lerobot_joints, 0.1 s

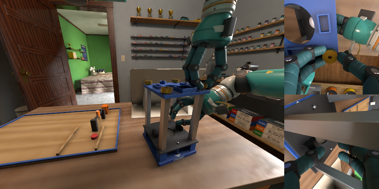R joints 72 33 -56 59 -59 71 97, 528 13 98, -23 78 -58, -17 56 81, 22, tips 0 -20 145, 12 19 146, -12 19 146. L joints 107 27 -71 74 -84 95 11, 490 -39 239, 0 0 -100, 50 -86 0, 17, tips 0 17 145, 12 -17 146, -12 -17 146. Torso joints 469. Base. Head 19 17. Camera 195 31 285, 90 32 -30, 33 -94 0
{"right_j1.pos": 72.3, "right_j2.pos": 32.7, "right_j3.pos": -56.2, "right_j4.pos": 58.5, "right_j5.pos": -59.0, "right_j6.pos": 70.7, "right_j7.pos": 97.1, "right_grip.pos": 17, "right_thumb_x.pos": 0.0, "right_thumb_y.pos": -20.1, "right_thumb_z.pos": 145.5, "right_index_x.pos": 11.5, "right_index_y.pos": 18.9, "right_index_z.pos": 146.5, "right_middle_x.pos": -11.5, "right_middle_y.pos": 18.9, "right_middle_z.pos": 146.5, "left_j1.pos": 107.0, "left_j2.pos": 26.7, "left_j3.pos": -71.5, "left_j4.pos": 74.3, "left_j5.pos": -83.9, "left_j6.pos": 94.6, "left_j7.pos": 10.7, "left_grip.pos": 13, "left_thumb_x.pos": 0.0, "left_thumb_y.pos": 16.9, "left_thumb_z.pos": 144.7, "left_index_x.pos": 11.5, "left_index_y.pos": -17.2, "left_index_z.pos": 145.9, "left_middle_x.pos": -11.5, "left_middle_y.pos": -17.1, "left_middle_z.pos": 146.0, "t1.pos": 469.1, "forward.pos": 0.0, "left.pos": 0.0, "turn_left.pos": 0.0, "pan.pos": 19.4, "tilt.pos": 17.2}

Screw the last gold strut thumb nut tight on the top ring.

{"right_j1.pos": 72.3, "right_j2.pos": 32.7, "right_j3.pos": -56.2, "right_j4.pos": 58.4, "right_j5.pos": -59.0, "right_j6.pos": 70.7, "right_j7.pos": 97.0, "right_grip.pos": 20, "right_thumb_x.pos": 0.0, "right_thumb_y.pos": -22.4, "right_thumb_z.pos": 146.1, "right_index_x.pos": 11.5, "right_index_y.pos": 18.8, "right_index_z.pos": 146.2, "right_middle_x.pos": -11.5, "right_middle_y.pos": 18.8, "right_middle_z.pos": 146.2, "left_j1.pos": 106.5, "left_j2.pos": 26.6, "left_j3.pos": -70.6, "left_j4.pos": 74.6, "left_j5.pos": -84.6, "left_j6.pos": 95.2, "left_j7.pos": -18.7, "left_grip.pos": 1, "left_thumb_x.pos": 0.0, "left_thumb_y.pos": -1.2, "left_thumb_z.pos": 136.7, "left_index_x.pos": 11.5, "left_index_y.pos": -2.7, "left_index_z.pos": 140.4, "left_middle_x.pos": -11.5, "left_middle_y.pos": -2.6, "left_middle_z.pos": 140.5, "t1.pos": 469.0, "forward.pos": 0.0, "left.pos": 0.1, "turn_left.pos": 0.0, "pan.pos": 19.4, "tilt.pos": 17.2}
